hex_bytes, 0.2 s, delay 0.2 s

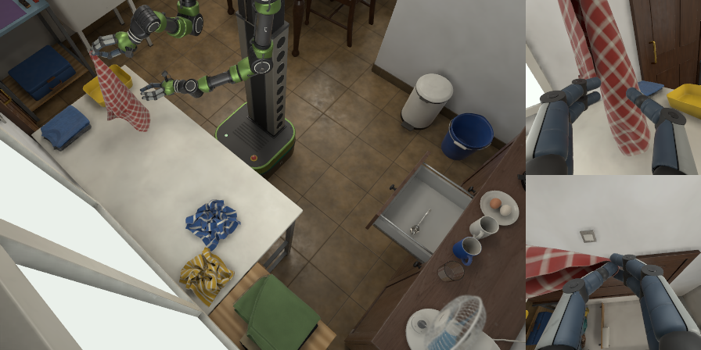R -667 1013 996, -91 -3 -41, 3 -100 1, 0, tips 0 -2 145, 12 4 147, -12 3 146. L -595 1330 1048, -93 -10 -35, -36 35 86, 35, tips 0 27 145, 12 -25 146, -12 -26 147. Base. Camera 1827, -3 91 42, 100 3 0

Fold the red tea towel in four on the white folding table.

8008087F98027AB7FBFFF8008008008008008008008008008028078157FB7FB817B75800800800800800800800800800800800800
